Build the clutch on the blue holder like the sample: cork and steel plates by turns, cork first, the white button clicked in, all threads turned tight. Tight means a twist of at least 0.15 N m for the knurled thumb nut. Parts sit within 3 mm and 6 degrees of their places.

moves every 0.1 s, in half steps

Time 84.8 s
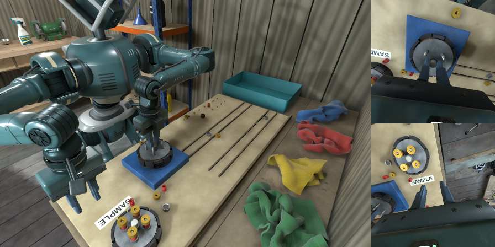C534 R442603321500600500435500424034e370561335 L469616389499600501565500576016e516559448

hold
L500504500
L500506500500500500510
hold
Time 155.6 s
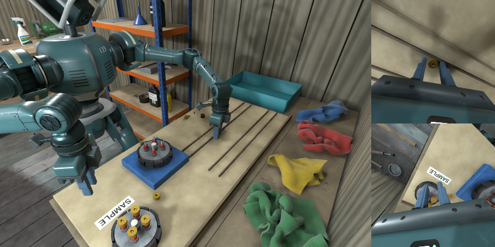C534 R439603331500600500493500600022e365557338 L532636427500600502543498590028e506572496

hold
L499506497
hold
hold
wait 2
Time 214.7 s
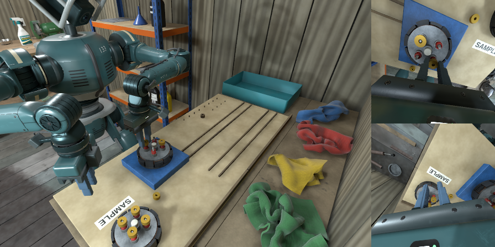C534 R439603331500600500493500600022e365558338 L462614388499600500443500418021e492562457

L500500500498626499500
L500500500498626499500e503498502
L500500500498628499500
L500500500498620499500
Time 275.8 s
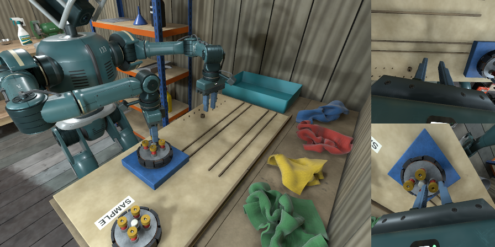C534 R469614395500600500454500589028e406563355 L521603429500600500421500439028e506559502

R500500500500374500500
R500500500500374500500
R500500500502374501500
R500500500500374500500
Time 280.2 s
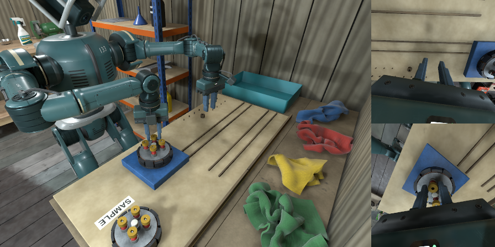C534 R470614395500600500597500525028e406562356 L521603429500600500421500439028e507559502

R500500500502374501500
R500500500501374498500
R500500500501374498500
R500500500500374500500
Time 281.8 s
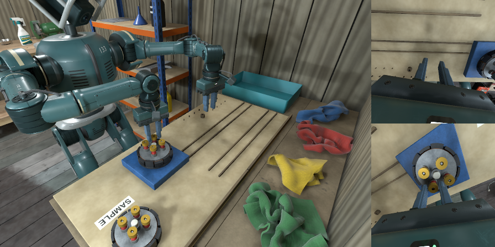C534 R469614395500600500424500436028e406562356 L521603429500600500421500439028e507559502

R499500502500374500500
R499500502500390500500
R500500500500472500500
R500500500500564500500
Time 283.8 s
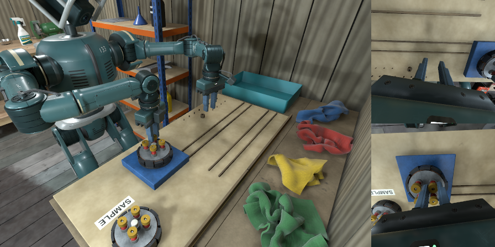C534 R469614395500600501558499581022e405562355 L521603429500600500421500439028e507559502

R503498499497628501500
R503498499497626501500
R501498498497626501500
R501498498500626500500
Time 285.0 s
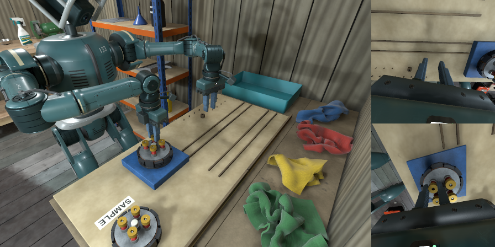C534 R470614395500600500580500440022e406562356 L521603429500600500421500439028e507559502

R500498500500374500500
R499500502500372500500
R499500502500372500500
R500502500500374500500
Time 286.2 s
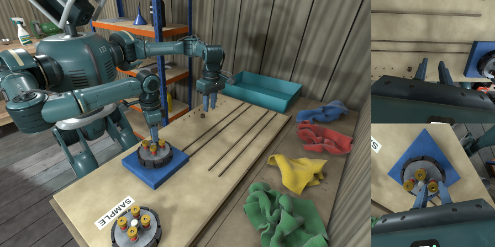C534 R470614395500600500454500589028e406562356 L521603429500600500421500439028e507559502

R500500500500374500500
R500500500500374500500
R500500500502374501500
R500500500502374501500
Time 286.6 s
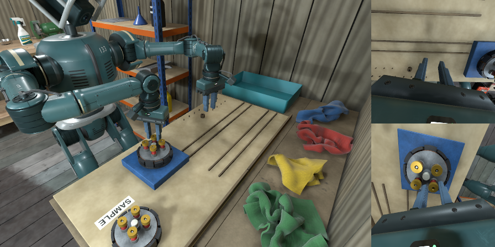C534 R470614395500600500405500530028e406562356 L521603429500600500421500439028e507559502

R500500500500374500500
R500500500501374498500
R500500500500374500500
R500500500500374500472
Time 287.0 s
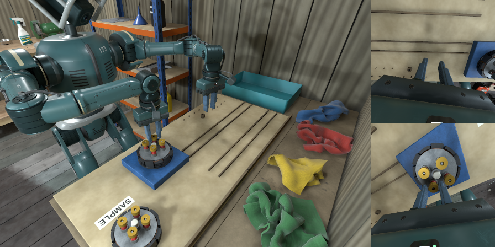C534 R470614395501600500417501445028e406563356 L521603429500600500421500439028e507559502

R500500500500374500500
R500498500500390500500
R500500500500472500500
R500500500500564500500
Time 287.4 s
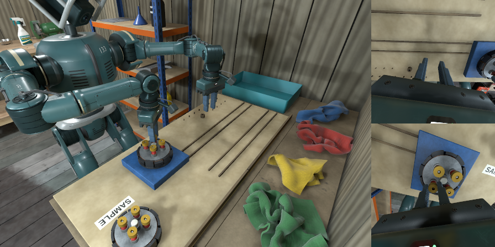C534 R469614395500600500477500403021e406563356 L521603429500600500421500439028e507559502

R500500500500616500500
R500500500500626500500
R500498500500626500500
R500498500500626500500
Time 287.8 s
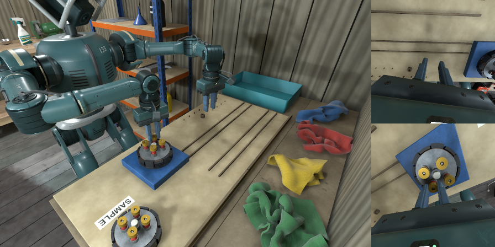C534 R469614395500600500412500453021e406563356 L521603429500600500421500439028e507559502

R500498500500626500500
R500498500500626500500
R502498501500626500500
R502498501499626502500
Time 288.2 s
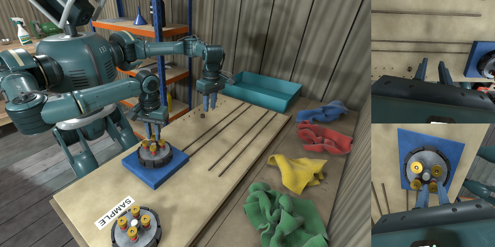C534 R469614395501600500408500540021e405563355 L521603429500600500421500439028e507559502

R502498501499626502500
R502498501500626500500
R502498501500626500500e501492498
R502498501500626500500
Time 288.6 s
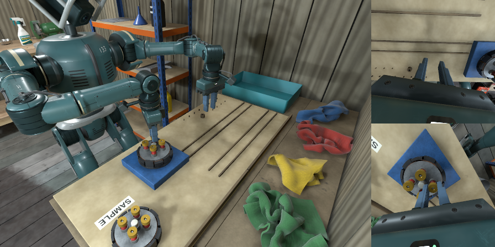C534 R469614395500600500473500596021e406563356 L521603429500600500421500439028e507559502

R502498501500626500500
R503498499498626499500
R503498499498628499500
R503498499498626499500
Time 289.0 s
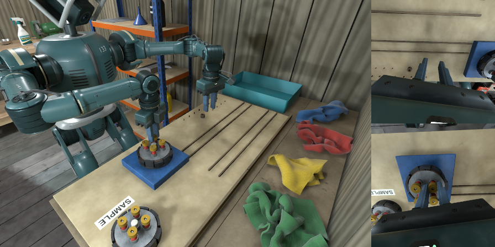C534 R469614395500600500559499581021e406562355 L521603429500600500421500439028e507559502

R501498498500626500500
R501498498499626502500
R501498498499626502500
R501498498497628501500
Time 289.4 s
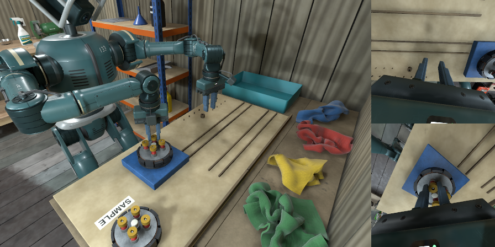C534 R469614395500600501599500516021e406563355 L521603429500600500421500439028e507559502

R501498498497626501500
R501498498499618502500
R501498498500576500500
R500498500500532500500
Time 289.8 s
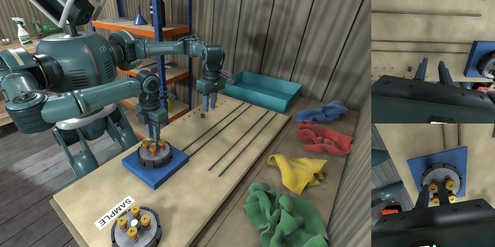C534 R469614395500600500575500434021e406563356 L521603429500600500421500439028e507559502

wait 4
R500496500
hold
hold
R500496500500500500510
R500496500500500500507
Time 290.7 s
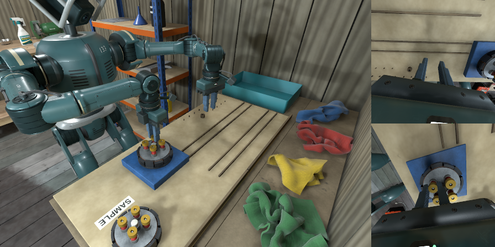C534 R469614395500600500573500432021e406563356 L521603429500600500421500439028e507559502

hold
hold
R500502500500474500500
R499500502500430500500
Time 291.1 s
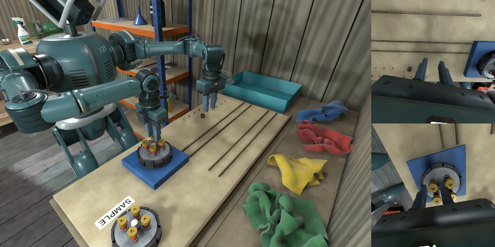C534 R470613395500600500577500437031e406562356 L521603429500600500421500439028e507559502

R499500502500396500500
R500500500500384500500
R500500500500380500500
R500500500500380500500
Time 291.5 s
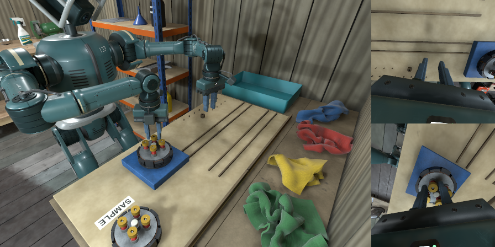C534 R469613395500600500600500509028e406562356 L521603429500600500421500439028e507559502

R500500500500380500500
R500500500500382500500
R500500500500382500500
R500500500500382500500
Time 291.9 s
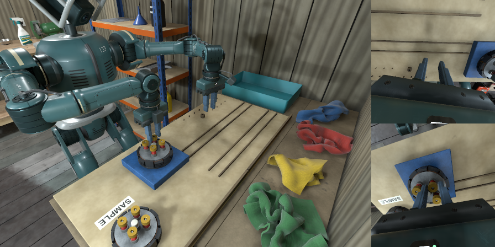C534 R469613395500600500559500581028e406562356 L521603429500600500421500439028e507559502

R500500500500382500500
R500500500500382500500
R500500500502380501500
R500500500502382501500
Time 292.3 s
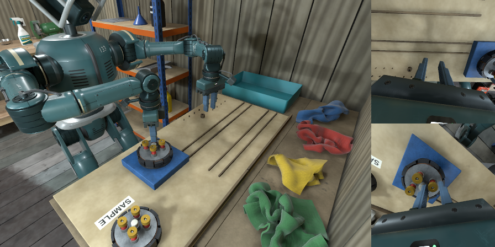C534 R469613395500600500490500599028e406562356 L521603429500600500421500439028e507559502

R500500500500382500500
R500500500501382498500
R500500500501382498500
R500500500502382501500
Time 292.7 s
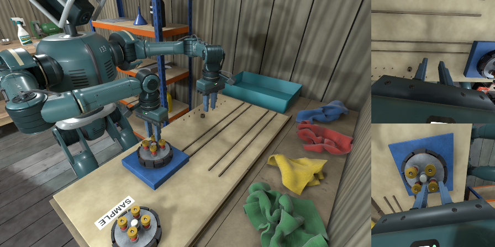C534 R469613395501600500413500550028e406562355 L521603429500600500421500439028e507559502

R500500500500406500472
R500500500500450500500
hold
hold
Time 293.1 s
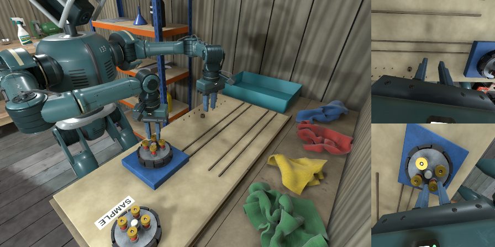C534 R469613395500600500400500509021e406562356 L521603429500600500421500439028e507559502

R500500500500526500500
R500500500500570500500
R500500500500604500500
R500500500500618500500
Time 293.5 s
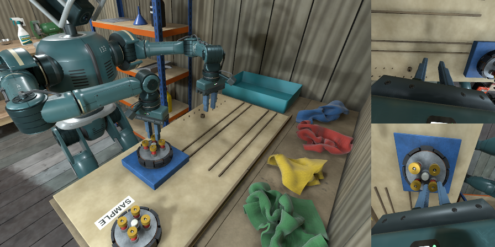C534 R469613395500600500412500548021e406563356 L521603429500600500421500439028e507559502

R500500500499618502500
R498500499499618502500
R498500499500618500500
R498500499500618500500
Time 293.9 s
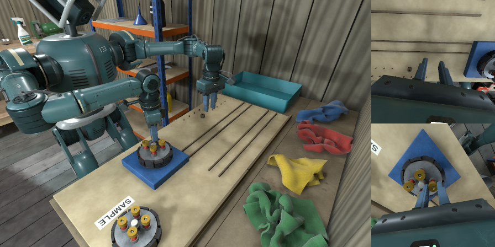C534 R470613395500600500478500598021e406563356 L521603429500600500421500439028e507559502

R497500501500618500500
R499500502499618502500e502492501 Le500502500
R499500502499620502500
R499500502499620502500
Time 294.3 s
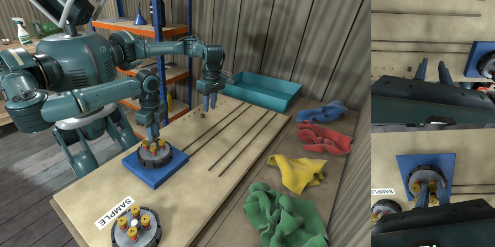C534 R470613395500600500549500587021e406562356 L521603429500600500421500439028e507559502

R499500502500618500500
R499500502500618500500
R499500502500618500500
R499500502500618500500
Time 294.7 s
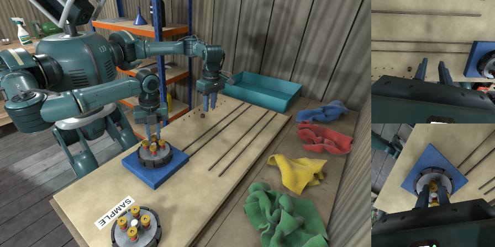C534 R469613395501600500599499511021e405562355 L521603429500600500421500439028e507559502

R501500503500620500500
R501500503500620500500
R501500503500594500500
R502500501502550501500
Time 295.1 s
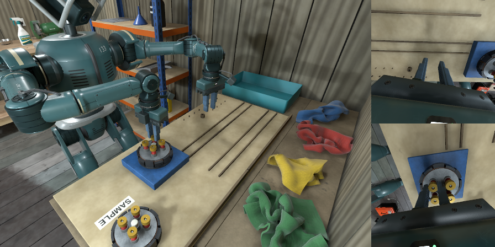C534 R469613395500600500578499438021e406562356 L521603429500600500421500439028e507559502

hold
hold
hold
R500500500500500500510
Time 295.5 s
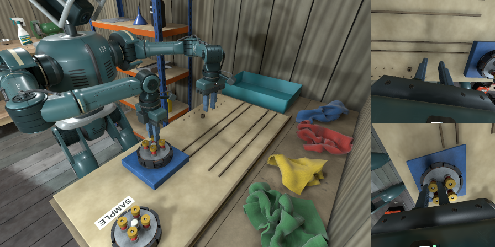C534 R469613395500600500574500433021e406562356 L521603429500600500421500439028e507559502

R500500500500500500509
hold
hold
R500492500500476500500
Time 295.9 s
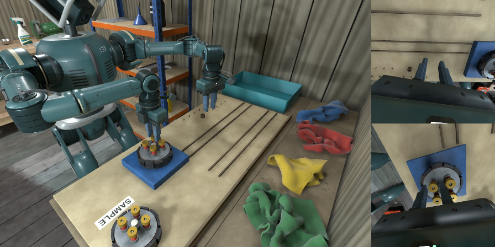C534 R469613395500600500574500433030e406562356 L521603429500600500421500439028e507559502

R500480500500430500500
R500476500500396500500
R500486500500384500500
R504496498500382500500
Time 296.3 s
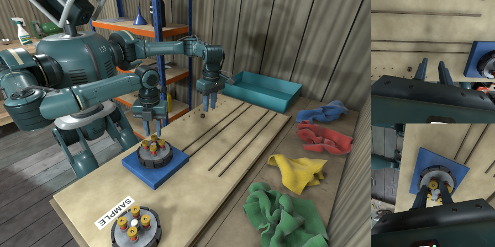C534 R469610395500600500599500489030e406560356 L521603429500600500421500439028e507559502

R506500494500382500500
R511500490502382501500
R516500486502382501500
R519500484501382498500
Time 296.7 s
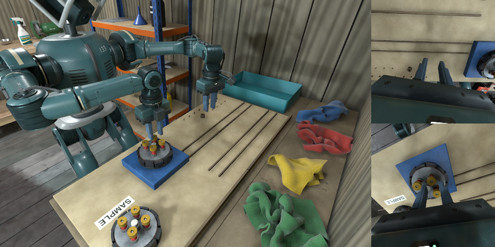C534 R472610393500600500568500574030e407561356 L521603429500600500421500439028e507559502

R520502482501384498500
R521502480500382500500
R520500482500382500500
R516500486501382498500
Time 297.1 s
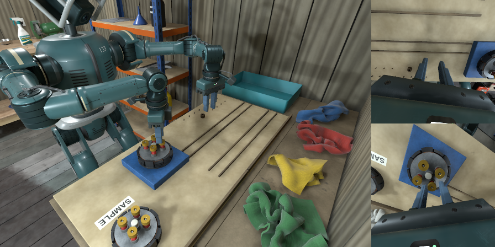C534 R476610389500600500491500600030e408561358 L521603429500600500421500439028e507559502

R510500492501382498500
R505502496500382500500
R503502499500382500500
R500506500500382500500
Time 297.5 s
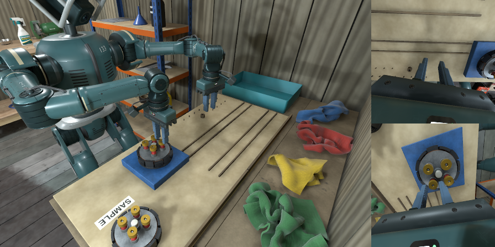C534 R477610388500600500420500560030e409561358 L521603429500600500421500439028e507559502

R500508500500382500500
R500510500500382500500
R500512500502382501500
R500512500502382501500
